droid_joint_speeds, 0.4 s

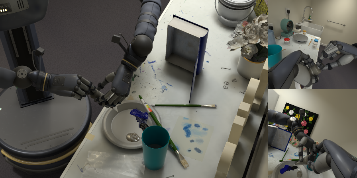R joints 84 21 -97 97 -164 13 -95, 536 166 222, 13 65 -75, 52 60 61, 7, tips 14 32 124, 16 63 125, 6 45 62, -10 43 56, -22 42 51. L joints 51 62 -51 100 108 -47 21, 546 192 197, -19 -73 -65, -97 25 1, 30, tips 15 -21 125, 21 -66 125, 4 -66 124, -12 -68 122, -28 -63 109. Torso joints 634. Camera 1460 -18 1374, -59 22 -78, 35 94 0

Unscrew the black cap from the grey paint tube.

[0.38, -0.14, -0.49, -0.43, 0.49, -1.14, -1.04, 1.00, 0.002, 0.001, 0.000, 0.000, 0.000, 0.000, 0.000, 0.000, 0.000, 0.000, 0.000, 0.000, 0.000, 0.000, 0.000, 0.10, -0.08, -0.01, -0.12, 0.06, -0.23, -0.04, 0.85, 0.000, 0.000, 0.000, 0.000, 0.000, 0.000, 0.000, 0.000, 0.000, 0.000, 0.000, 0.000, 0.000, 0.000, 0.000, -0.004]
